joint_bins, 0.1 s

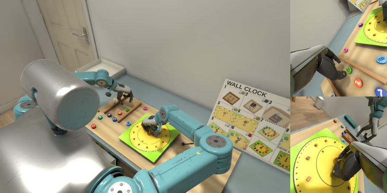R joints 99 27 -103 96 102 -43 -27, 481 -7 41, 1 -2 -100, 3 100 -2, 8, tips 17 30 107, 17 63 108, 6 44 64. L joints 83 59 -76 109 63 -58 30, 556 234 82, 1 0 -100, -91 42 -1, 21, tips 15 -22 124, 15 -72 126, 6 -44 74. Torso joints 227. Base. Camera -8 -421 801, 58 52 -62, 64 -77 -4

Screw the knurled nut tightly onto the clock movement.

136 128 117 140 95 137 183 0 129 128 127 128 129 128 128 129 127 128 128 128 128 128 128 128 55 128 128 128 128 128 128 128 128 128 128 128 128 128
